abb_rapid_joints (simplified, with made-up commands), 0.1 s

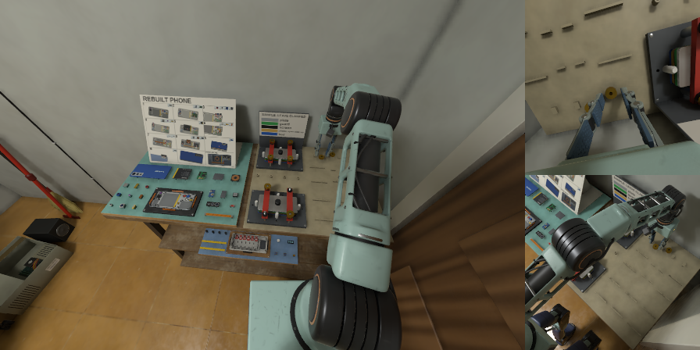R joints 16 61 6 53 -5 66 -7, 678 -159 33, 0 0 -100, 7 100 0, 39. Torso joints 370. Base. Head 0 49. Camera -2 135 639, 66 0 -75, 0 -100 0
MoveAbsJ [16.3,61.4,5.5,52.6,-5.2,66.0,-7.3], v10, fine, tool0;
g_MoveTo 39.2;
Set_torso [369.7];
Set_base [0.0,0.0,0.0];
Set_head [0.0,48.9];

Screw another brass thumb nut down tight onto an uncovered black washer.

MoveAbsJ [16.3,61.4,5.5,52.9,-5.2,65.6,-7.3], v20, fine, tool0;
Set_base [0.0,-0.1,0.0];
